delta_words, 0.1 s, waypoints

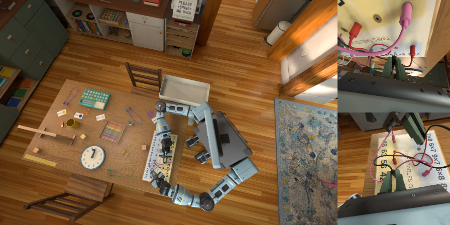R 12 1325 21, -6 72 -69, -100 -1 7, 11. L -91 1322 -68, -50 72 48, -69 0 -73, 12. Base. Camera 1417, 3 94 34, 100 -4 0

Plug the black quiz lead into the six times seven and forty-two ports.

R down 13 tipnear 1 close 11 L down 13 tipaway 0 close 12 B500500500
